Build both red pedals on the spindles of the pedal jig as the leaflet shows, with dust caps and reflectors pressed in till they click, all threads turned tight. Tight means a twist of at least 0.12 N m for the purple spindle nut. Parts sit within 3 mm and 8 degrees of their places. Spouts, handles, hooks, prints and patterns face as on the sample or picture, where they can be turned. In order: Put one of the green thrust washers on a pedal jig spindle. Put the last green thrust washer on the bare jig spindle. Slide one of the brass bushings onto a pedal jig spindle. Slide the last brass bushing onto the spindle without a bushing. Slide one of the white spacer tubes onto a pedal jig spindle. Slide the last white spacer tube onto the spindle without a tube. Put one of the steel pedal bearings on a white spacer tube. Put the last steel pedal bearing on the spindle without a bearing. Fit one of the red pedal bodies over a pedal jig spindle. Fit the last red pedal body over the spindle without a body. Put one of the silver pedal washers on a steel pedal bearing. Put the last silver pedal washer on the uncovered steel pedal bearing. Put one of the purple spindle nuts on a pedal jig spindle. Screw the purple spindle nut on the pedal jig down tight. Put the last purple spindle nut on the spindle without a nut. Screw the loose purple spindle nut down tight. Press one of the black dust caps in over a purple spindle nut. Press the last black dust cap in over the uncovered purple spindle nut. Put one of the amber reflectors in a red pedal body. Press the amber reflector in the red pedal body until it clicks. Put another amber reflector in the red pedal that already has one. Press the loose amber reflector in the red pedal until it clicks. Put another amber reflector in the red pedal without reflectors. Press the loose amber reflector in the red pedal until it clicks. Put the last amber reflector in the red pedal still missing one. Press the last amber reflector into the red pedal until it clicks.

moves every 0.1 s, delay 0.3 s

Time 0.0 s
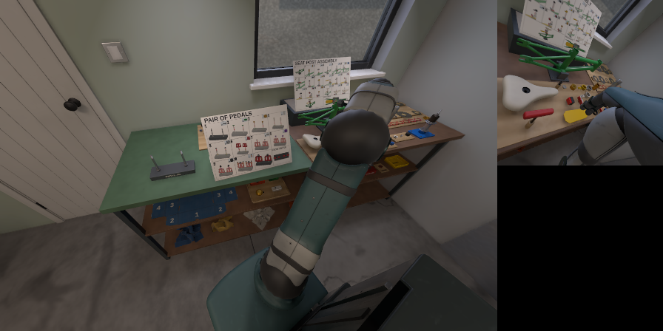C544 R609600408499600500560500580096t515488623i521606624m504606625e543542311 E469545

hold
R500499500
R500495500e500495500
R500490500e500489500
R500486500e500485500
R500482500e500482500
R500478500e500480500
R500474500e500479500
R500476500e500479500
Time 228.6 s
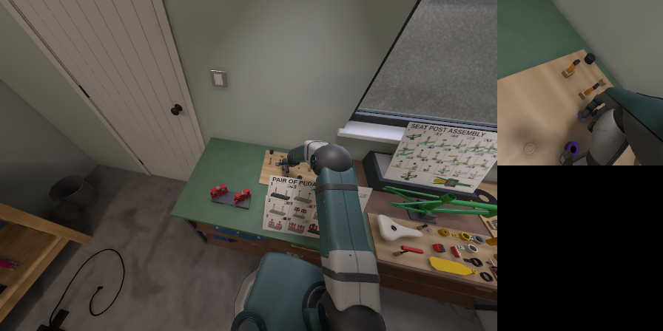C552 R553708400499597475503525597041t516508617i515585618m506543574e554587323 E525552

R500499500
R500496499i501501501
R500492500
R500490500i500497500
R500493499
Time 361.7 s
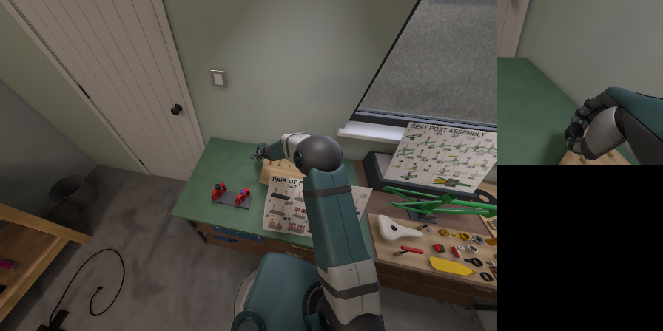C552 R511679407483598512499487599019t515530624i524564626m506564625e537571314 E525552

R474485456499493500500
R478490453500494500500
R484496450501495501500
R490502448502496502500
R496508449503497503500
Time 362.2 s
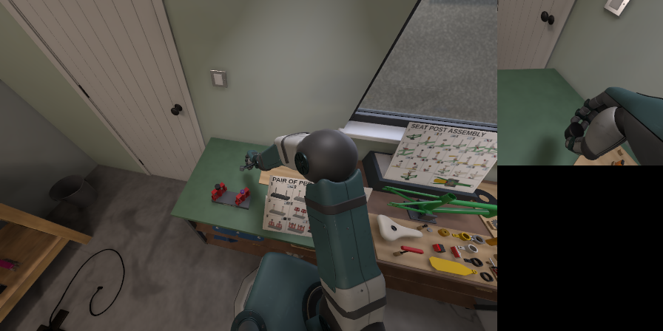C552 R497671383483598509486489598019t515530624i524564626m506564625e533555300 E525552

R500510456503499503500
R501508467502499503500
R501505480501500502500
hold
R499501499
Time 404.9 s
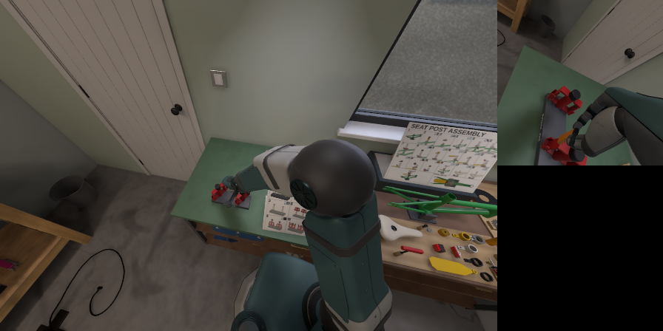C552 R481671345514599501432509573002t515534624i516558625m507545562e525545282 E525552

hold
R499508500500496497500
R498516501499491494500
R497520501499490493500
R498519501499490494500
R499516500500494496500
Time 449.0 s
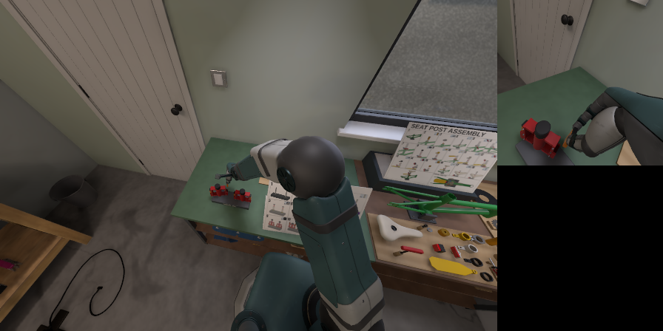C552 R472671363470595490490508599002t515534624i516558625m507545562e523552291 E525552

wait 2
R500507502496504501500t502511497
R499515503491508501500
R499519503490509501500
R499519503491509501500
R500516502494506501500
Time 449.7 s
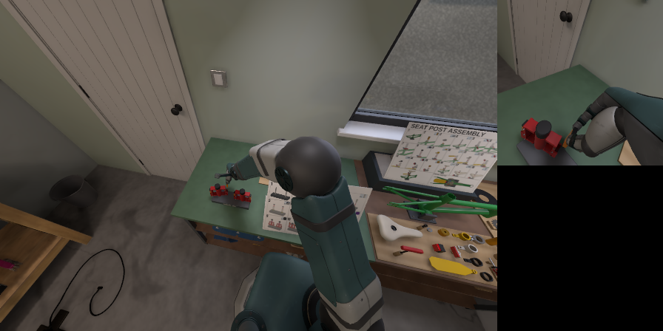C552 R472673363469594487493512599002t515534624i516558625m507545562e522553292 E525552

R500513501497503500500
R499509501
R499507502500499499500
R498504504500496498500
R498501506501495497500
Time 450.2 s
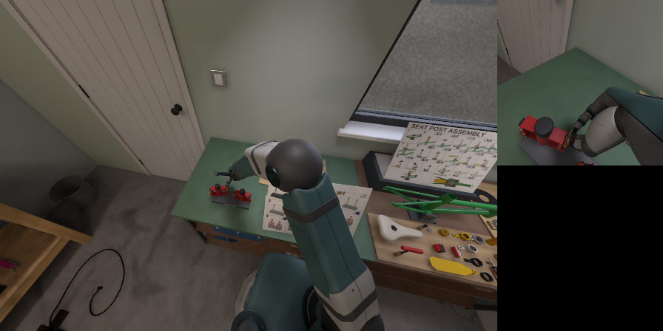C552 R471682364466592479504524597003t515534624i516558625m507545562e519559298 E525552

R498500504503494498500
R498499501506493499500
R499499497509491500500
R499499495512491501500
R501500493512494503500
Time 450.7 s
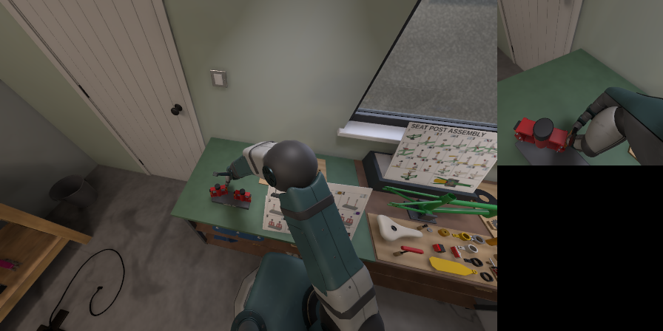C552 R470683366471594479497521598003t515534624i516558625m507545562e518562299 E525552

R502501493511498505500
R501501495507499504500
R500501498
R500502500500500500500
R500503500
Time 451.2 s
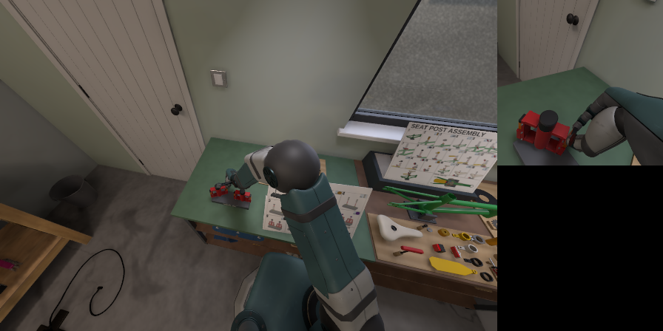C552 R470683364469595495486500599003t515534624i516558625m507545562e518560298 E525552

hold
hold
hold
R500504500
R500507499500499499500
R500508499
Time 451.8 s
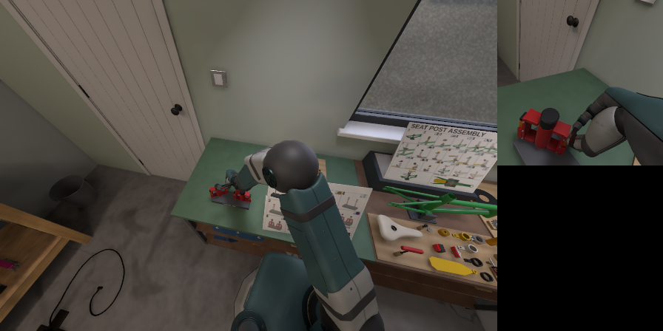C552 R470684363468595496486499599003t515534624i516558625m507545562e518561298 E525552

R500507500
R500505500
hold
R500500500
hold
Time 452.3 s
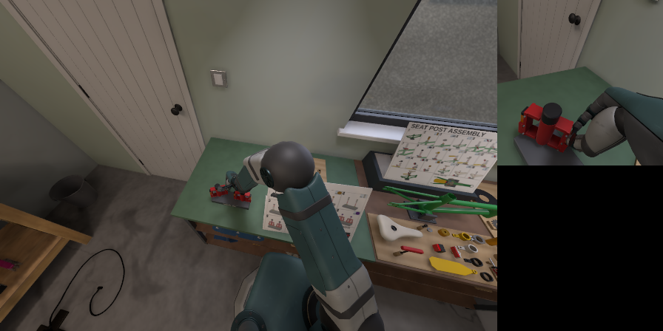C552 R470688363469595496485500599003t515534624i516558625m507545562e517563300 E525552

Rt501509498i501492498
Rt500503499i500497499
Rt500499500i500501500
Rt500497500i500503500
Rt501495500i500505500
Rt500493500i499508500m500499505
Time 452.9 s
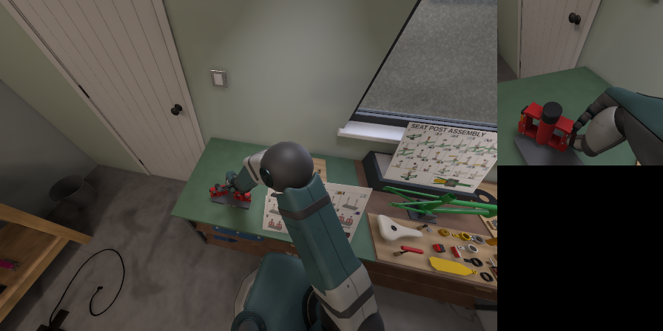C552 R470688363469595496485500599003t515534624i516558626m507545562e517563300 E525552

Rt500495500i499506500m500499504
Rt500498500m500499508
Rt500501500m500500504
hold
Rm500500502
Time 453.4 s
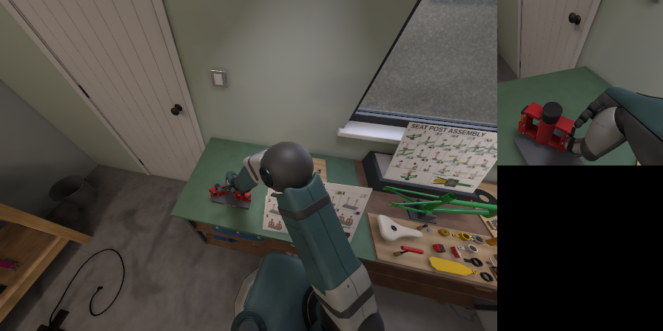C552 R470688363469595496485500599013t515527624i515566626m507544566e517563300 E525552

hold
Rm500500502
Rm500500502
Rm500500502
R500498500m499500502
R500490500
R500482499500499499500
R500479498501497497500
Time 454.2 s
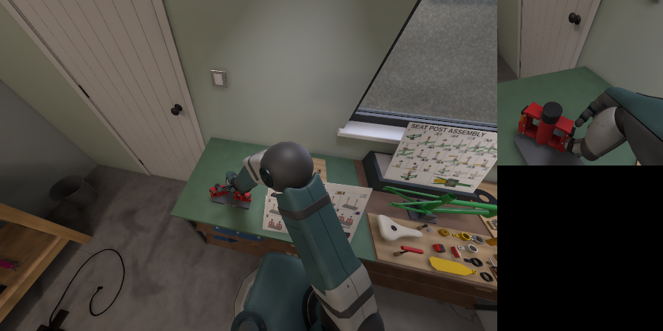C552 R470688363469595496485500599013t515527624i515567626m507543573e517563300 E525552

R501482496501493494500
R501489493501487489500
R501495491502483486500
R501498492502483487500
R500499494501486490500
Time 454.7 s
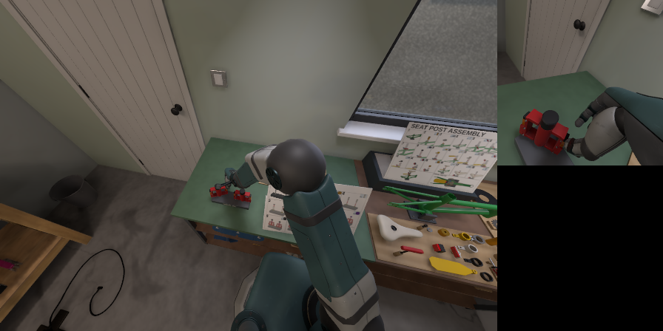C552 R471679362476597495477500597013t515527624i515567626m506543574e519557296 E525552

R500500496500492494500
hold
hold
hold
hold
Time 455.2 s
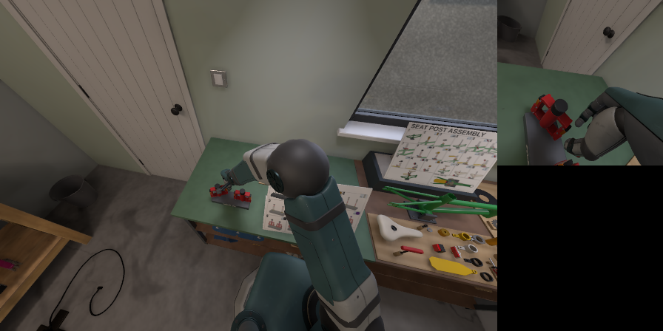C552 R472679359496600493455504589013t515527624i515567626m506543574e519555293 E525552

R500506500
R500511500
R500513500
R500511500
R500510500
R500508500
R501510499
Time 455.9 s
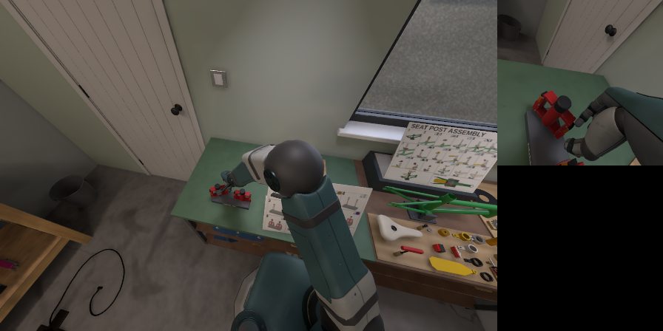C552 R472683359496600493455504589013t515527624i515567626m506543574e518558295 E525552

R501513499
R501515498
R501517497i499505501
R501517497
R501515497i499509503
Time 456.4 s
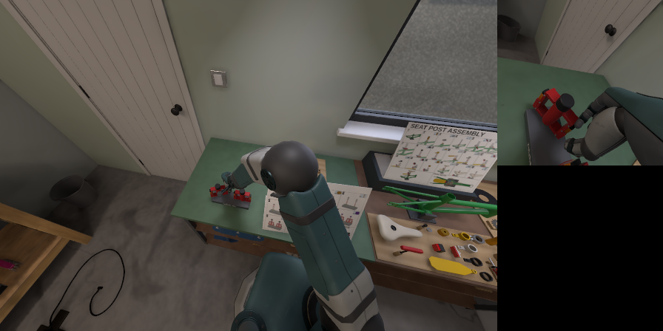C552 R471685360494600495455502589011t515527624i516563624m506543574e517560297 E525552

R502510497i498511504
R502505496i498513504
R501499497i498512503
R500494499i499511502
R500489500m500500501
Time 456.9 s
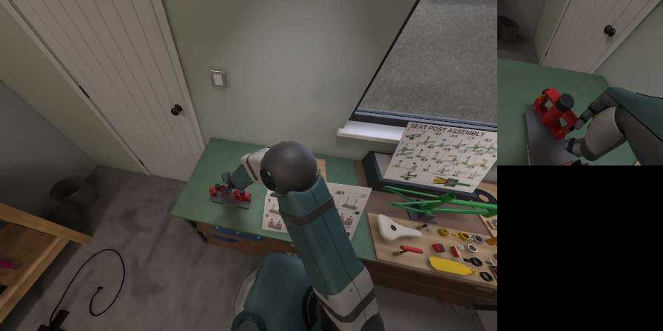C552 R471686360494600495455501589010t515527625i516561624m506543574e516560297 E525552

R500485500i500501500
R501488499i500494499
R500493500
R500496501i501494499
Ri500497499
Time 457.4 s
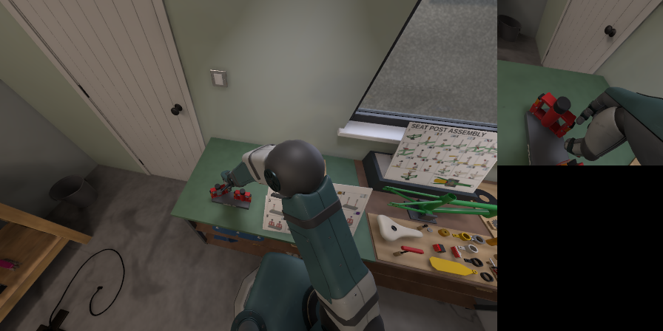C552 R472681359495600493455504589016t515527624i515574627m506543574e518556294 E525552

hold
hold
hold
R495501503496497496500
R490501507492495492500
R486500511488493489500
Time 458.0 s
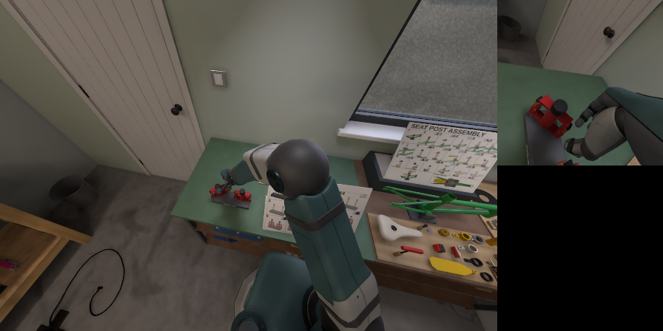C552 R472679359496600493455504589013t515527625i515566625m506543574e519555293 E525552

R485501512486492488500
R488504510489494490500
R492507506493496494500
R497509503497498497500
R500510500
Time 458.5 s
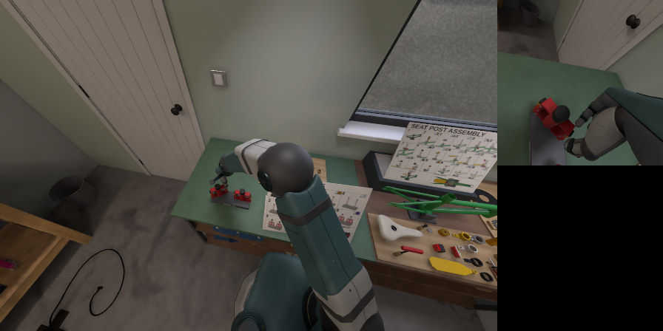C552 R467679362513597477449526582013t515527625i515566625m506543574e515562298 E525552

R502506498500500500500
R505502496
R506500495
R506500494500501500500
R505500495
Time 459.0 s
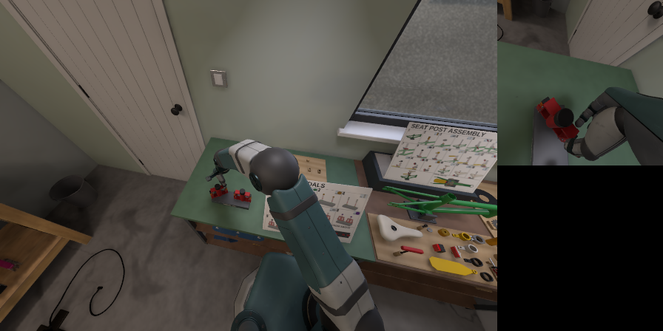C552 R465683363519594471447534578013t515527625i515566625m506543574e512568301 E525552

R504500494
R503500494
R502500495
hold
hold
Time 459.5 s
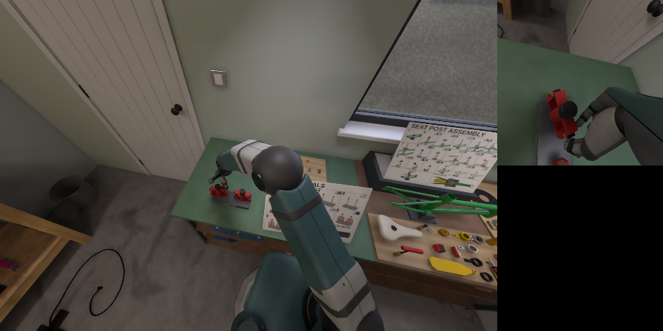C552 R468683361519594471448534578013t515527625i515567625m506543574e513566300 E525552

hold
hold
hold
R501500499
hold
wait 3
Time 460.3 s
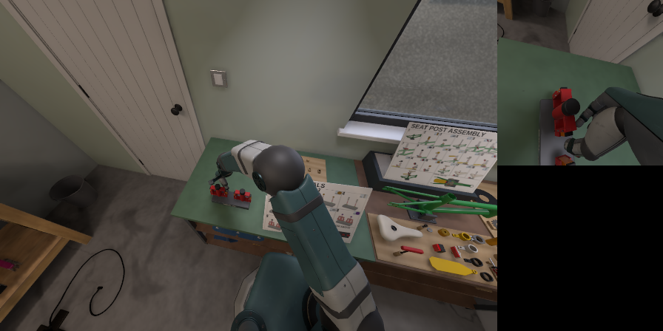C552 R469684359519594471448534578013t515527625i515567625m506543574e513565299 E525552

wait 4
R500490499t500487500i500512500
R501479498t500485500i500515500
R504472494501500501500
R508469489503500502500
R512468484504500502500
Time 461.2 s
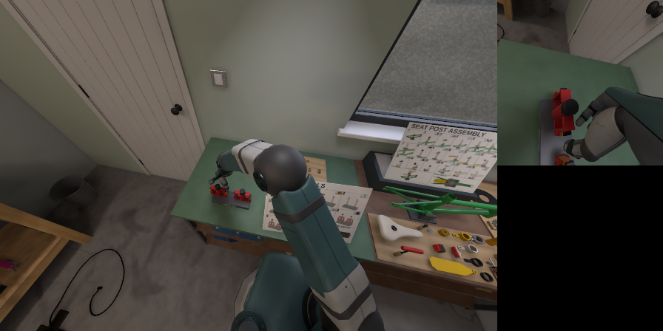C552 R469680359519594471448534578021t515522625i515572625m506543575e514564298 E525552

R514470479504500502500
R515472478504500503500
R515474479504500503500
R512479483504500502500
R508485488502500501500
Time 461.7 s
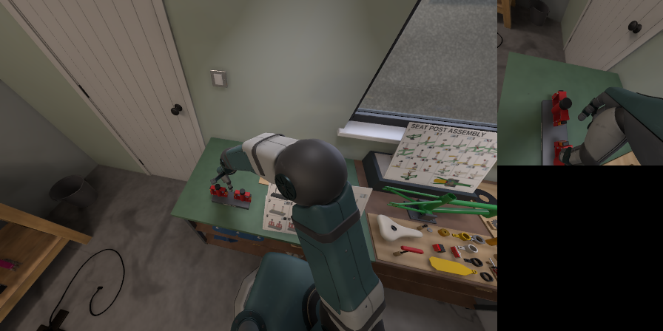C552 R474664351515596478447527580035t515513625i515581625m506543575e521550288 E525552

R504493494501500501500
R501498498500500500500
hold
hold
hold
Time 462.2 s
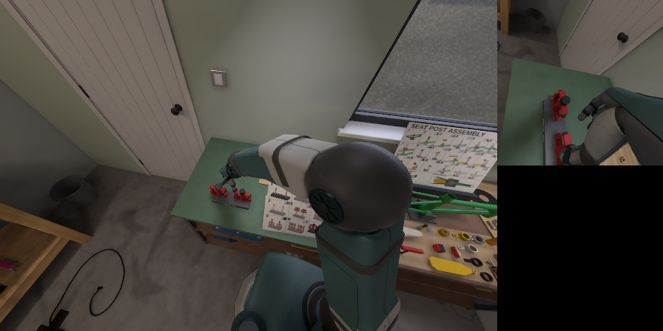C552 R479656345511598483446520582035t515513625i515581625m506543575e529541277 E525552

hold
hold
hold
hold
hold
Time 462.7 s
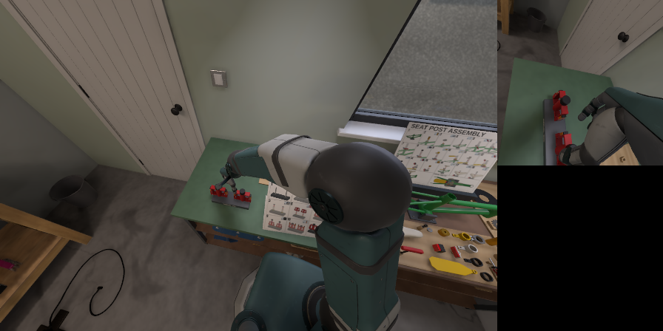C552 R479656345512598483446521581035t515513625i515581625m506543575e529541277 E525552

hold
hold
hold
hold
hold
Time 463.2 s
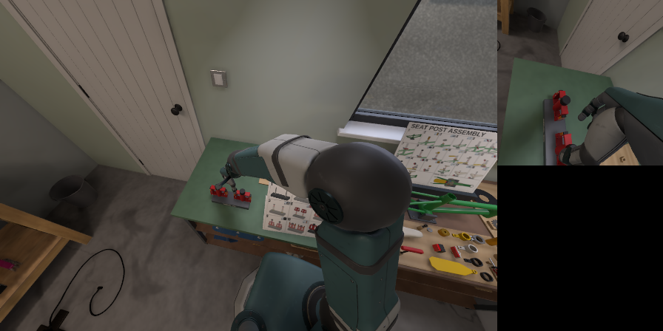C552 R479656345512598483446521581035t515513625i515581625m506543575e529541277 E525552

done
